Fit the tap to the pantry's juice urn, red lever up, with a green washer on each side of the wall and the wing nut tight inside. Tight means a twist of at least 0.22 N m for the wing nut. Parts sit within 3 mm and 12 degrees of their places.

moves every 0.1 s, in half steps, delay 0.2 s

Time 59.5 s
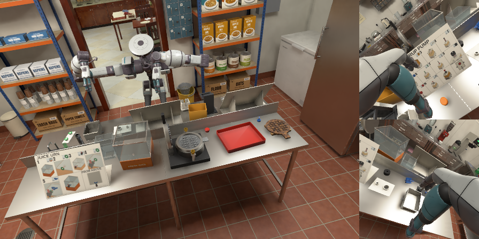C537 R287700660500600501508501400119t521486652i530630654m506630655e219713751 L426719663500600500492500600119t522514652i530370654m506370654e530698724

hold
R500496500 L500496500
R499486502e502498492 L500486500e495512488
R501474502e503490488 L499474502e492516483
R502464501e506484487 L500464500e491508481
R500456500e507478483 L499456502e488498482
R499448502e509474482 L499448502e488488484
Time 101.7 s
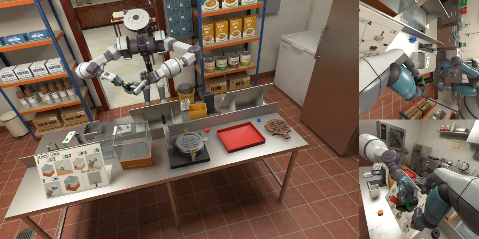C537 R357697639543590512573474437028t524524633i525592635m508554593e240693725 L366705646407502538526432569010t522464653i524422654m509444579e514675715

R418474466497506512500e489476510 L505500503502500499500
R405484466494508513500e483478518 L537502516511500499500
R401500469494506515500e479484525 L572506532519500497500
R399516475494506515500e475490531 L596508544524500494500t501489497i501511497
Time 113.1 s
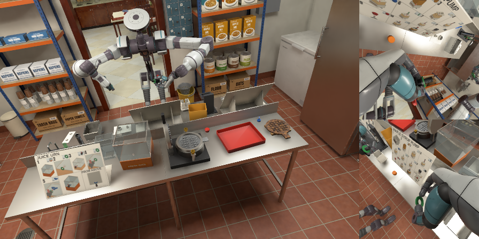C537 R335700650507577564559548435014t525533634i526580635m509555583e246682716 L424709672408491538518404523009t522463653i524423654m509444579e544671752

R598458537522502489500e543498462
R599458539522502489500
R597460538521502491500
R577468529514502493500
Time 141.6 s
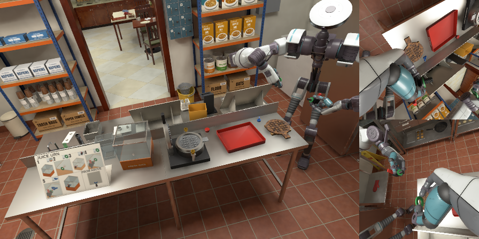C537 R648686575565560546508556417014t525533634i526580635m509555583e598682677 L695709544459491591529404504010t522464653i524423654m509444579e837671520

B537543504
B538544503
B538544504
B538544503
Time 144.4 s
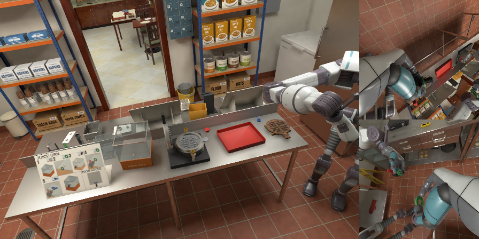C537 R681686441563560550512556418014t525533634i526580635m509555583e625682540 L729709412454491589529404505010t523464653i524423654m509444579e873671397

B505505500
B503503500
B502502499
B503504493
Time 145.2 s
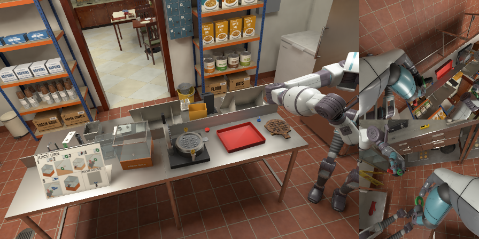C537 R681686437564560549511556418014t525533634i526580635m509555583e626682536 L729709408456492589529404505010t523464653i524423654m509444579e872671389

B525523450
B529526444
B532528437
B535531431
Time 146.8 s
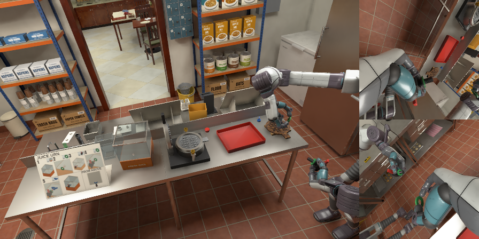C537 R620686475579560490450556434014t525533634i526580635m509555583e652682585 L634709421532491594524404483009t522463653i524423654m509444579e722671307

B534530434
B530527440
B526524448
B522520455
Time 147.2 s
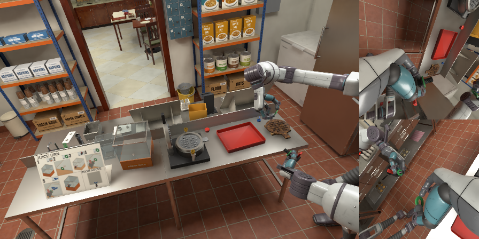C537 R610686493576560474437556446014t525533634i526580635m509555583e664682593 L612709437550491586520404479009t522463653i524423654m509444579e676671307

B519517462
B515513470
B510510479
B505506489
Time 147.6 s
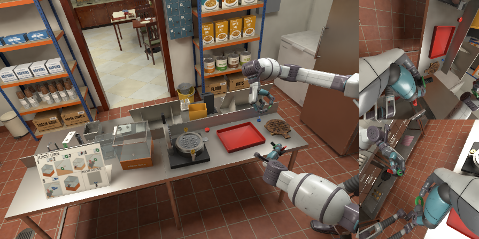C537 R606686505571560464430556455014t525533634i526580635m509555583e673682597 L601709449561491578517404476009t522463653i524423654m509444579e647671312

hold
B500500499
B501500499
B502501497
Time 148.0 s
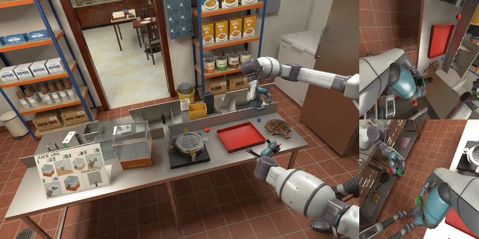C537 R605686508570560461429556457014t525533634i526580635m509555583e676682598 L598709453565491576516404476009t522463653i524423654m509444579e638671314

B502502496
B503503494
B503504494
B504504493
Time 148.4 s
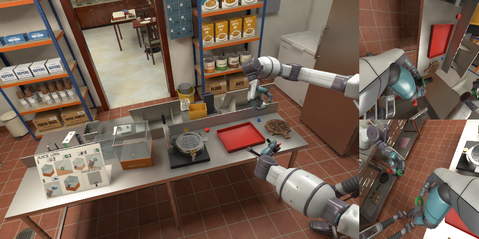C537 R606686510570560461428556458014t525533634i526580635m509555583e676682598 L598709454565492576516404476009t522463653i524423654m509444579e637671315

B504504492
B504504490
B505505490
B505505489
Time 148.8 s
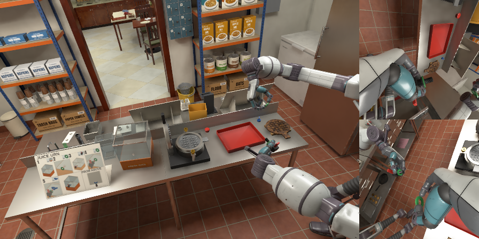C537 R605686511569560459428556459014t525533634i526580635m509555583e677682598 L596709455566491574516404475009t522463653i524423654m509444579e632671316

B506505488
B506506487
B507506487
B507507486
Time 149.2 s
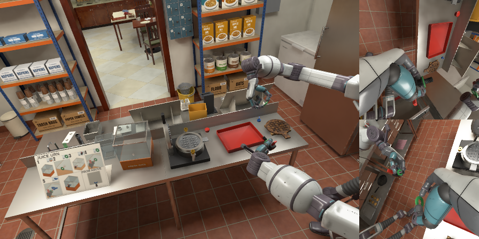C537 R605686514568560457426556462014t525533634i526580635m509555583e680682599 L594709459569491572515404475009t522463653i524423654m509444579e626671318

B507507485
B507507485
B508507485
B508508484
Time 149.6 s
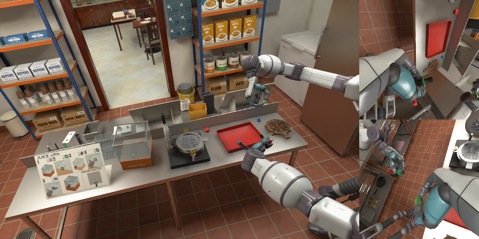C537 R604686518566560454425556464014t525533634i526580635m509555583e683682600 L591709463571491569514404474009t522463653i524423654m509444579e617671321

B508508483
B508508483
B508508483
B508508483
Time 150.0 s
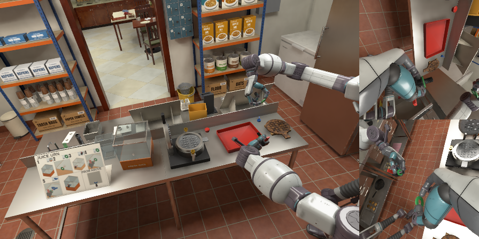C537 R604686522564560451423556468014t525533634i526580635m509555583e686682600 L588709468575491566512404474009t522463653i524423654m509444579e608671325

B509508482
B509508483
B509508483
B508508483
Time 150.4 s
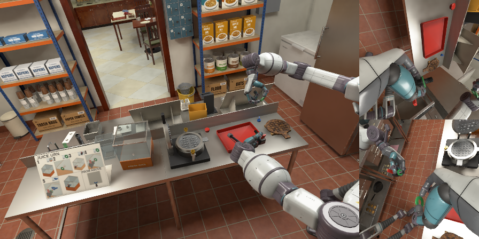C537 R603686526561560448422556472014t525533634i526580635m509555583e689682601 L585709473578491562511404473009t522463653i524423654m509444579e598671329

B508508482
B508508483
B508508484
B508508484
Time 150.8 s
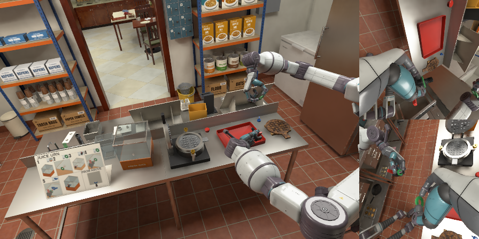C537 R603686531559560445421556476014t525533634i526580635m509555583e693682601 L583709479581491559510404473009t522463653i524423654m509444579e588671335

B508507484
B507507485
B507507485
B507507486
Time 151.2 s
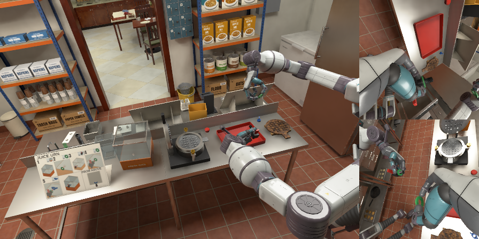C537 R603686535556560443420556479014t525533634i526580635m509555583e696682601 L580709484583491555509404472009t522463653i524423654m509444579e580671340

B507506486
B506506488
B505505488
B505505489
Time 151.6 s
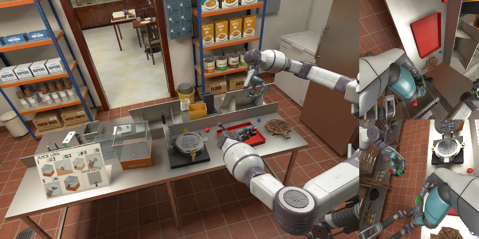C537 R604686539554560441419556483014t525533634i526580635m509555583e699682601 L579709489585491551507404472009t522463653i524423654m509444579e572671345

B505505490
B505505491
B504504492
B503503493
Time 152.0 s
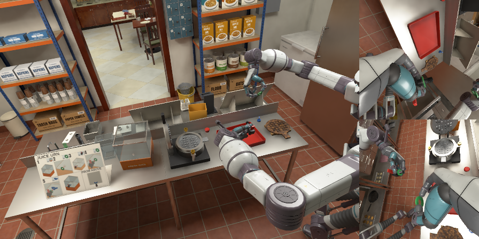C537 R604686542552560439418556485014t525533634i526580635m509555583e701682601 L578709493587492549507404472009t522463653i524423654m509444579e566671349

B503503494
B503502495
B502502496
B501501497
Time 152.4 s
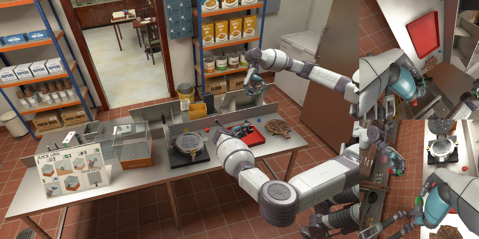C537 R604686544551560438418556487014t525533634i526580635m509555583e703682601 L577709495588491547506404471009t522463653i524423654m509444579e563671351

hold
B501501499
B502502500
B506505501
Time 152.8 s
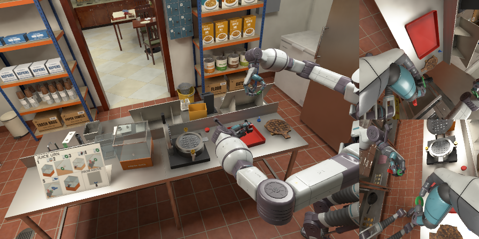C537 R604686545550560437418556488014t525533634i526580635m509555583e703682601 L576709497588491546506404471009t522463653i524423654m509444579e561671353

B510509502
B514513502
B518516503
B523519504
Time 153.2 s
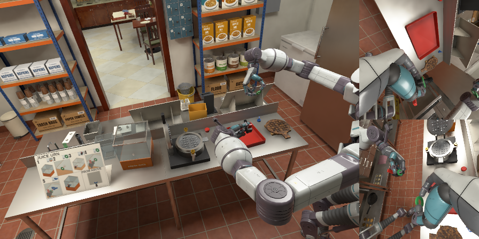C537 R602686545550560438418555487014t525533634i526580635m509555583e700682601 L574709496588492546506404471009t522463653i524423654m509444579e558671352

B527523505
B530526505
B532529506
B535532507
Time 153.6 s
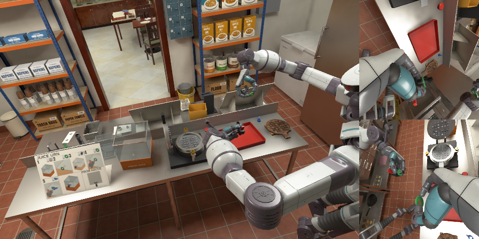C537 R590686542551560438418555487014t525533634i526580635m509555583e687682600 L562709493588492547506404471009t522463653i524423654m509444579e548671349

B538534508
B541536508
B543538508
B545540508
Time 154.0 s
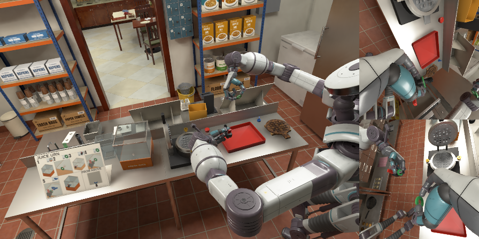C537 R569686538552560439418556485014t525533634i526580635m509555583e665682597 L542709488587492549507404472009t522463653i524423654m509444579e531671344

B546541508
B547541508
B548542509
B548542509
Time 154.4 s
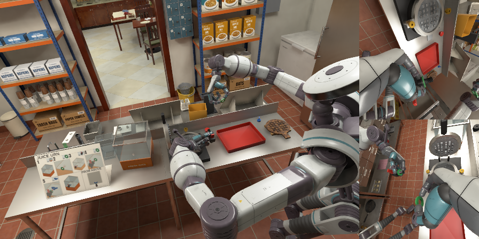C537 R542686532553560440419556483014t525533634i526580635m509555583e638682593 L517709482586492551507404472009t522463653i524423654m509444579e509671337

B548542509
B547541508
B546541508
B544540508
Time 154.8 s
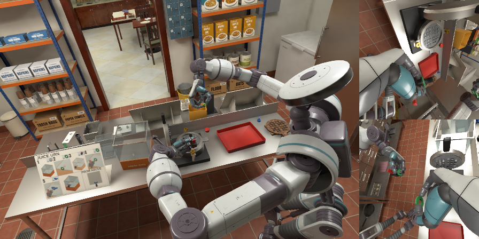C537 R514686525555560442419556481014t525533634i526580635m509555583e608682588 L490709474584491553508404472009t522463653i524423654m509444579e486671329

B543538508
B541536508
B538534507
B535532507
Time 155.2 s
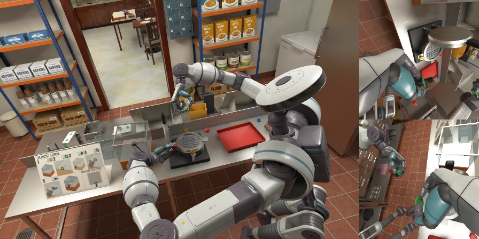C537 R488686517556560443420556479014t525533634i526580635m509555583e580682583 L465709466583491555509404472009t522463653i524423654m509444579e464671321

B533529506
B530526506
B526522505
B522519504
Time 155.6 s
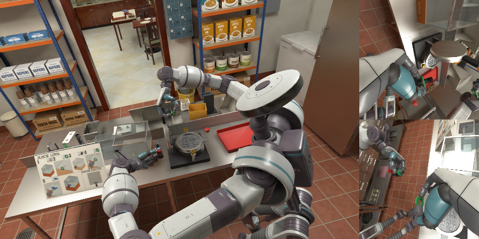C537 R466686510557560444420556478014t525533634i526580635m509555583e558682578 L444709459582491556509404472009t522463653i524423654m509444579e447671314

B518516503
B514513502
B510509502
B506505501
